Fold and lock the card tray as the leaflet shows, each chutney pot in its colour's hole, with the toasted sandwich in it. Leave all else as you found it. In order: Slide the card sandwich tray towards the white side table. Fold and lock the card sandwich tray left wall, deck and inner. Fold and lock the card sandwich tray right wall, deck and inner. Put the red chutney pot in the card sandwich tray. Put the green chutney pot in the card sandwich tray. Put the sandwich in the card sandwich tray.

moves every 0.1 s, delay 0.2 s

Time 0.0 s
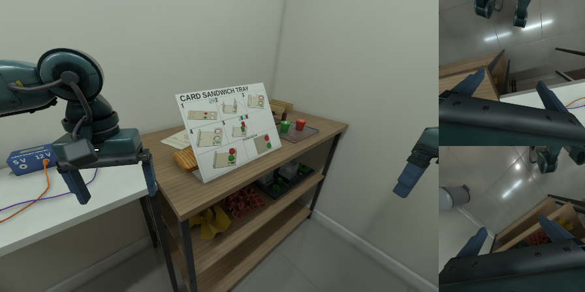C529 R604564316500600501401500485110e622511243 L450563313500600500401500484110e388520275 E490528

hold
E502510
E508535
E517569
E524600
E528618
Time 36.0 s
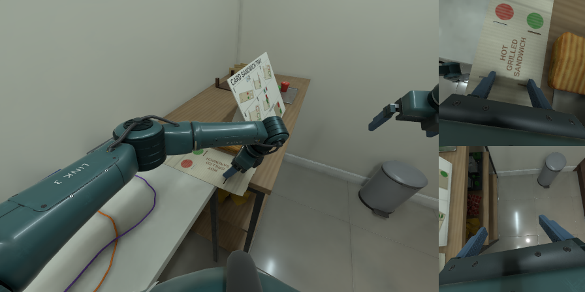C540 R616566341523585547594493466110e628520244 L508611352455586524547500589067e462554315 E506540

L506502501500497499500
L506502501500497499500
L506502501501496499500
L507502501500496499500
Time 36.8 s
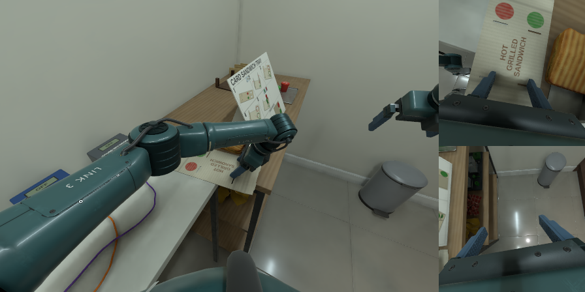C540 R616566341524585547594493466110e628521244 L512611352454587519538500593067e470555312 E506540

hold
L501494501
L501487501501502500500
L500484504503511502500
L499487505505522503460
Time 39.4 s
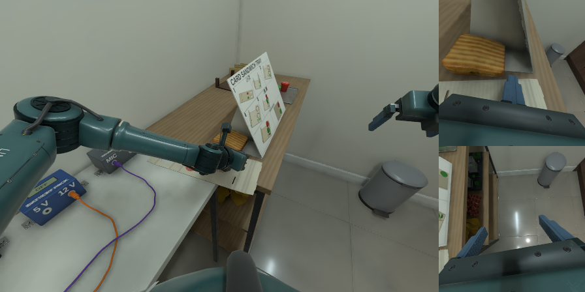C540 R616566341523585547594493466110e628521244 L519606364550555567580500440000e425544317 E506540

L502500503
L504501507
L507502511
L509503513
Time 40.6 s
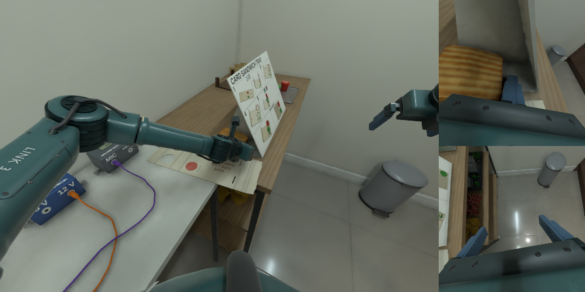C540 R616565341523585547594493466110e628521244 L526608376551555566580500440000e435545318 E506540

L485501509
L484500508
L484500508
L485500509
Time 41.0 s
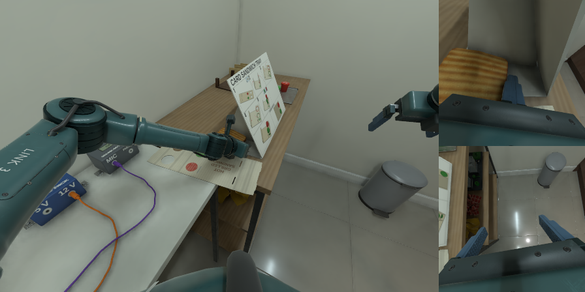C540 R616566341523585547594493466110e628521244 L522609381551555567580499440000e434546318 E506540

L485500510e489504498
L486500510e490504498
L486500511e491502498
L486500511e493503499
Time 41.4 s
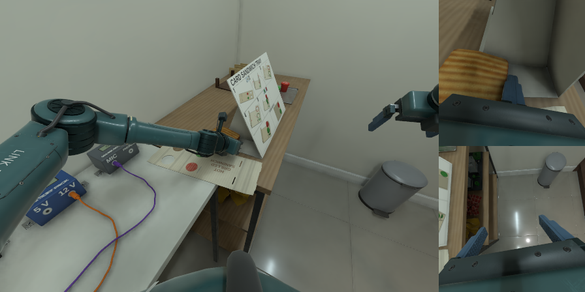C540 R616566341523585547594493466110e628521244 L516609385551555566580499440000e429546318 E506540

L487500511500500501500e494503499
L488500511
L491500509499500501500
L493500507
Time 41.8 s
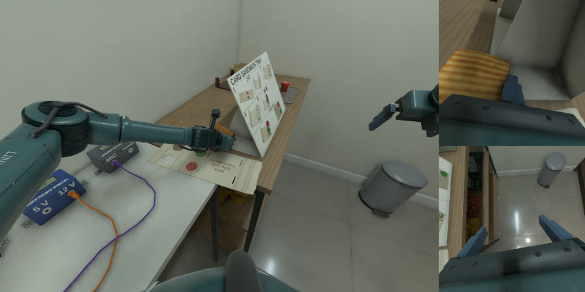C540 R616566341523585547594493466110e628521244 L511609388551555566580500440000e426547317 E506540

L497500504
hold
hold
hold
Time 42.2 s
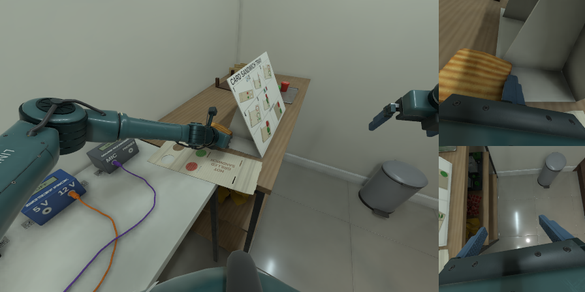C540 R616566341523585547594493466110e628521244 L508609391550556566580500440000e426545317 E506540

hold
Le495511498
Le491519496
Le492522496
Le494520496
L500500501e496520496
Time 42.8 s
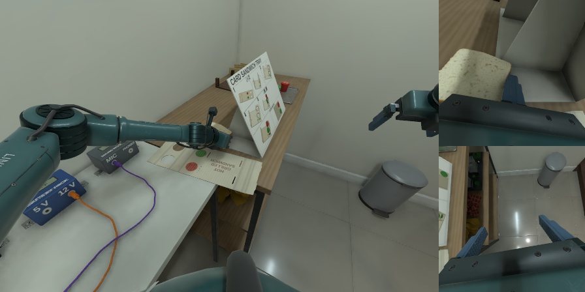C540 R616566341523585547594493466110e628521244 L508609391550556566580500440000e424549316 E506540

L497501502499501501500e496509497
L493501504498502502500
L489501506496504503500
L486501508495506504500e503477504
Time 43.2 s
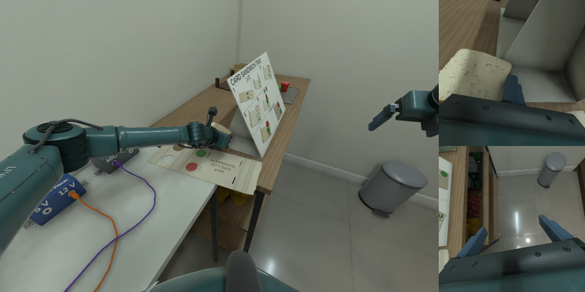C540 R616566341523585547594493466110e628521244 L508609392550557565579500439000e422556315 E506540

L484501509495508505500e503480503
L483500509495508504500
L483500507497510503500
L483500505498512503500
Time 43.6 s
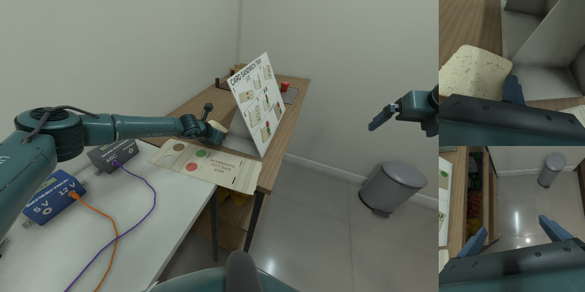C540 R616566341523585547594493466110e628521244 L502609395552564557574500433000e422548316 E506540

L483502504498513502500
L483500504499513501500
L483501503499512501500
L484500502500511501500
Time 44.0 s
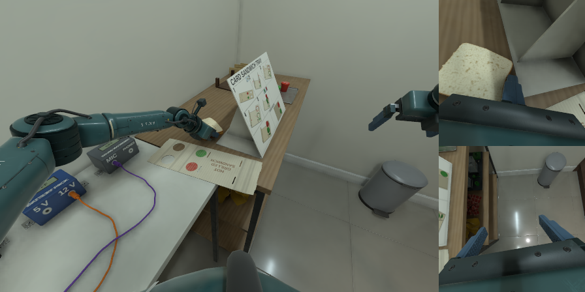C540 R616566341523585547594493466110e628521244 L495609397557568546563500422000e420553315 E506540

L487501501500510501500
L489501501500508501500
L494501501500505501500
L497500501
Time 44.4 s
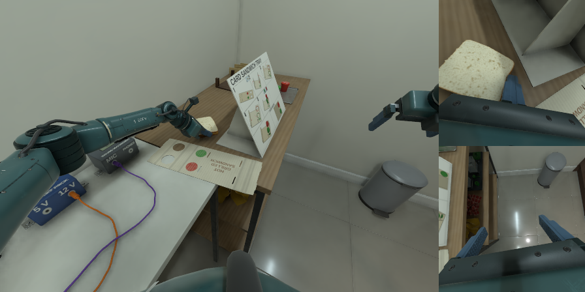C540 R616566341523585547594493466110e628521244 L489609398563569536550500413000e419557314 E506540

hold
L499500500500500500500
hold
R500500500500500500460 L500500500
R490503499500500500460 L499496496
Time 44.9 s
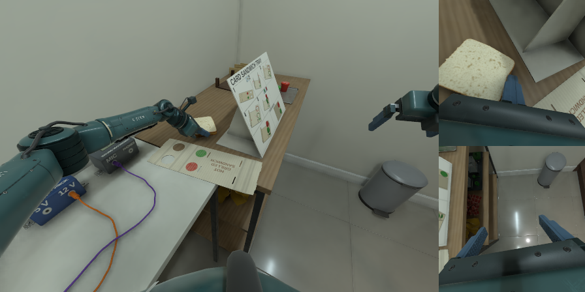C540 R616566341523585547594493466110e628521244 L487610398564569532545500411000e420558314 E506540

R476507497499500500460e499504508 L498490491
R459511495499501500460e497504515 L494484486
R448513493499501500460e493498521 L490481483499501501500
R442515492499500499460 L486478482499502502500
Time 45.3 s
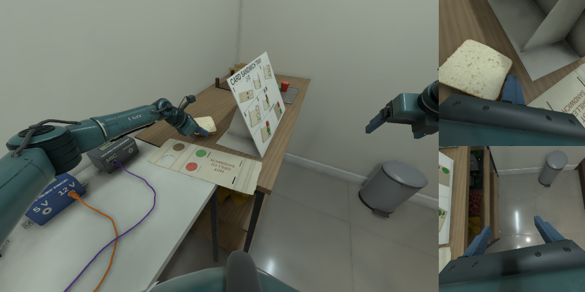C540 R610568340524585547594493465087e627521245 L486607396564569533546500411000e417557313 E506540

R441516492498500499460 L485478482499502502530
R442516493498501500466 L487482479499502502500
R441516493e474485537 L491488474499502502500
R442518494499501500500e470486539 L495495470498502502500
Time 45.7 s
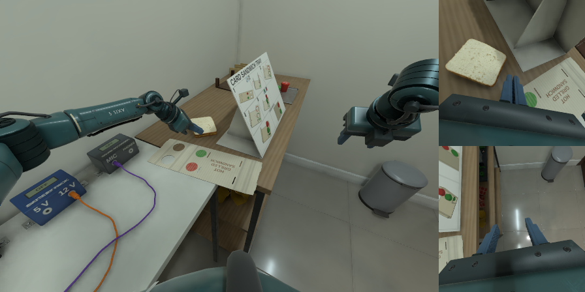C540 R586574338525586545593491465051e623519256 L481598388563571531544500410006e407551310 E506540

R443520495e465491541 L497498468498502502500
R444524499498500500500e461497543 L498500468499502502500
R446527503498500501500e458503542 L499501468499502502500
R449529504498501501500e456508540 L499501468499501502500
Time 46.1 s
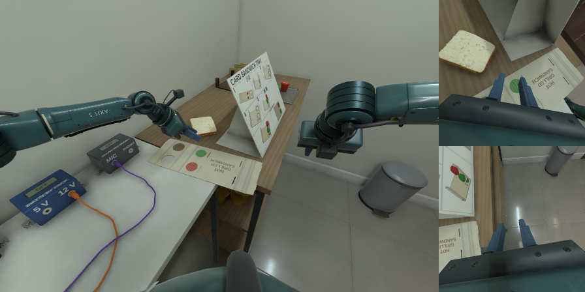C540 R565581336526586543593491463030e611514272 L479596377562573528542500409030e397547305 E506540

R451528505499501500500e457511535 L499501469498501502500
R458523504e461512528 L499500474499502502500
R467519503499500500500e468511520 L499501480
R481511502 L500500488
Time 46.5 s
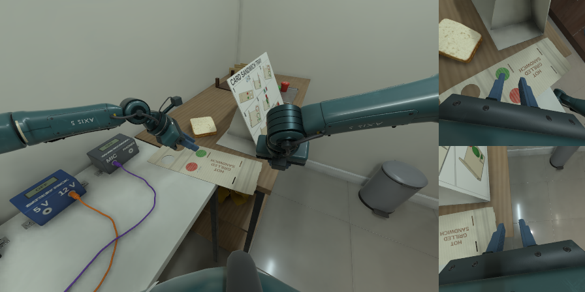C540 R541594338526587541592490463030e593516289 L478596363560576526540500408030e391544300 E506540

R492505501
hold
hold
R502509501500501500470 L500512500499501501470
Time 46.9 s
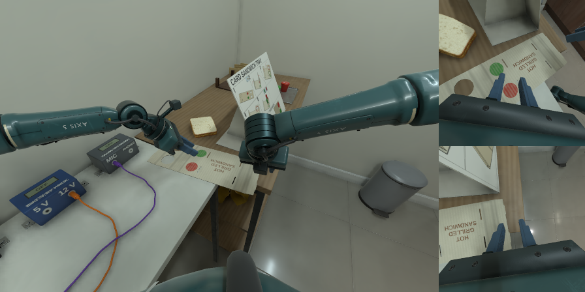C540 R533598339527588540592489462030e584519295 L478597359559576526539500408030e388543298 E506540

R503518501 L501523501
R503524502 L501528502
R502523501 L500524502e505507504
R502520500 L500519500e504506503
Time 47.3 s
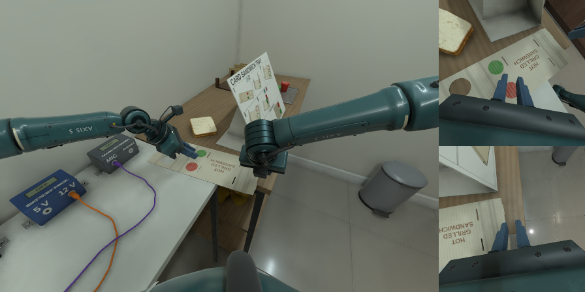C540 R534603339527588539592489461012e584521296 L478603359559577524538500408015e389545298 E506540

R501516500 L500515500e503506502
R500511500 L500512500e501504501
R500507500 L500507500
R500503500 L500504500
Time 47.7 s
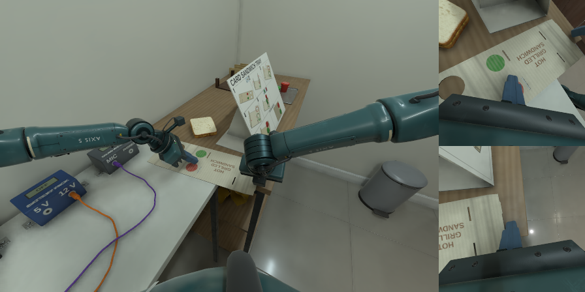C540 R535611339527588540592489462000e583527298 L478611359559577524538500408000e390548299 E506540

R500502500500500501500
hold
hold
R498501501 L500510500
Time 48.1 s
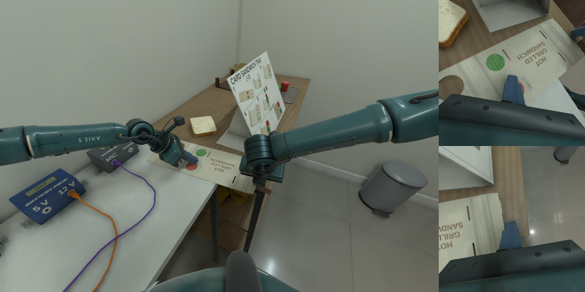C540 R535610340526588540592490462000e583527298 L478610360559577525539500408000e391547300 E506540

R495500502 L500514500
R493500503 L499515499
R495500503
R497497503
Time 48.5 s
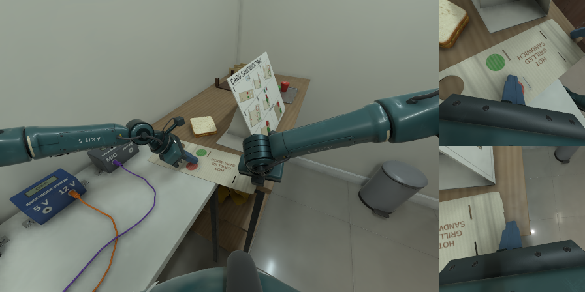C540 R534610340526588540592490462000e583527299 L478610360560576526539501408000e391548300 E506540

R498493503500500500500
R497489503e498490499
R496486504 L500515499
R493484504
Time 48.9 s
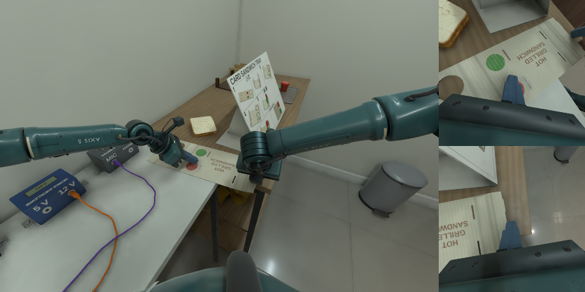C540 R533609340527588540592490461000e582527299 L478610360560576526539501408000e390548300 E506540

R491483505
R488483506
R488485507
R495488504501500503500
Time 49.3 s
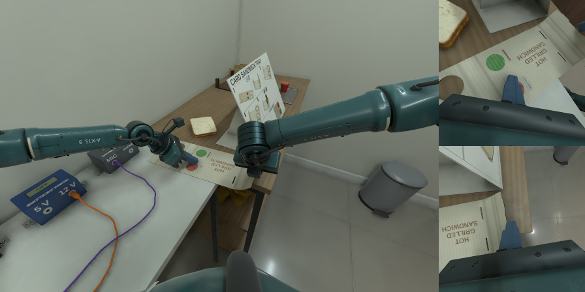C540 R530602341527588540592490461000e580523299 L478611360560576526539501408000e390548300 E506540

R504492500502500506532
R510502498504500510500
R510514498505500512500
R505521499504500512500
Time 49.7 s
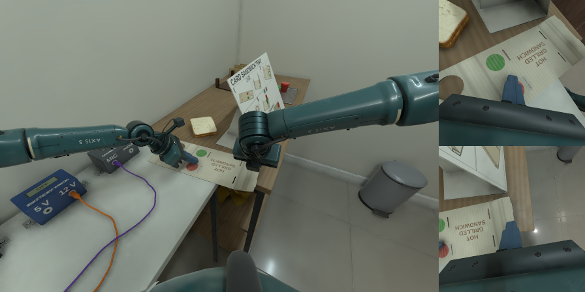C540 R529598342523588541592494461000e582521297 L478611360560576526539501408000e391548300 E506540

R499522501504500512500
R496521502504500511500
R495518503503500509500e509513498
R492510505503500508500e502508500
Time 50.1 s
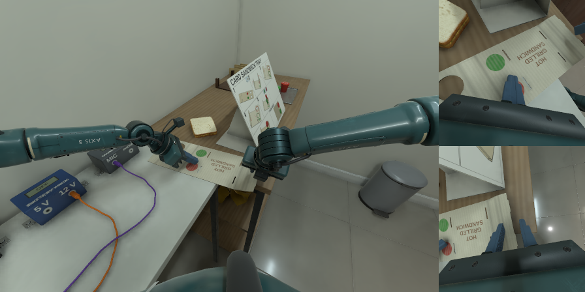C540 R531606341507587548591514462032e592527294 L478611360560576526539501408000e390548300 E506540

R488501507503500507500
R488491506502500505500
R489483506501500503491
R489481506500500501500
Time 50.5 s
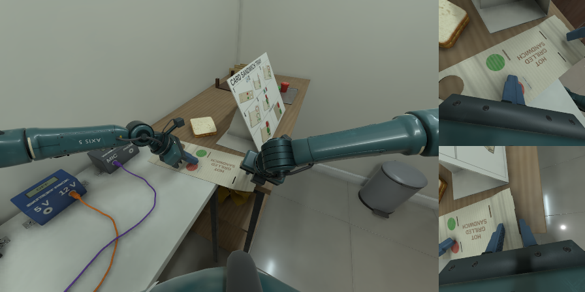C540 R527608343497585553589526463032e594531294 L478611360560576526539501408000e390548300 E506540

R487484507499499499484
R485489508498499496500
R483492508498500493500
R482498509496500490500
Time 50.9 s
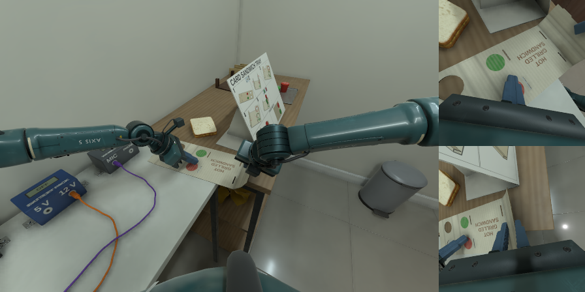C540 R523601345497585552589526463015e592528294 L478611360560576526539501408000e390548300 E506540

R483503509494500486500e456494514
R489508506492500482500e455495512
R497511502492500481500
R502510500495500487500
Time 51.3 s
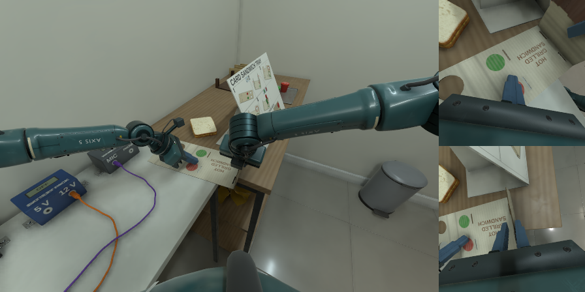C540 R516600348512588546592508461015e578525300 L478611360560576526539501408000e390548300 E506540

R503506500498500495485
hold
R501502502
hold
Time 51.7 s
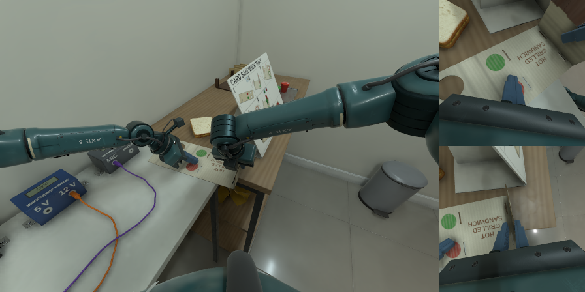C540 R516603347525588540592491461009e567525302 L478611360560576526539501408000e391548300 E506540

hold
hold
R504503500497499494500
R509504498495499487500
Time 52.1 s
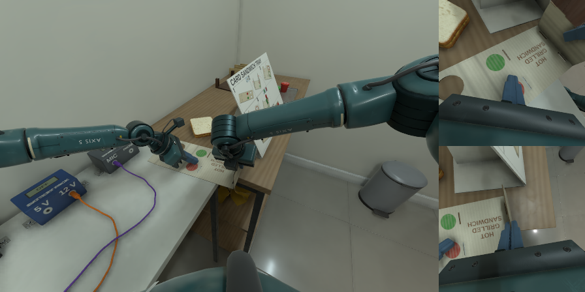C540 R517603347525588540592492461001e568525302 L478611360560576526539501408000e391548300 E506540

R511507498494500484500
R510509498494500484500
R509512499494500484500
R507514499494500484500
